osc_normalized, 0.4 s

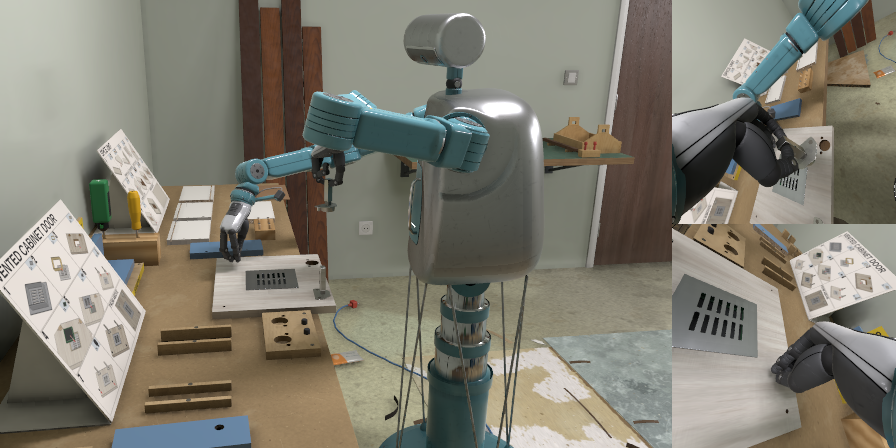R 587 60 50, 0 -1 -100, 35 94 -1, 0, tips 9 41 123, 21 47 125, 3 51 126. L 356 51 237, -1 1 -100, -81 59 1, 2, tips 18 -33 107, 18 -57 109, 6 -45 63. Base. Camera 189 1550 602, 9 -95 -29, -99 -10 1

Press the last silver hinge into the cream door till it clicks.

[0.000, 0.000, 0.000, 0.000, 0.000, 0.000, 1.00, 0.000, 0.000, 0.000, 0.000, 0.000, 0.000, 0.000, 0.000, 0.000, 0.122, -0.210, -0.478, -0.001, 0.004, 0.728, 1.00, 0.000, 0.000, 0.000, 0.000, 0.000, 0.000, 0.000, 0.000, 0.000, 0.000, 0.000, 0.000]
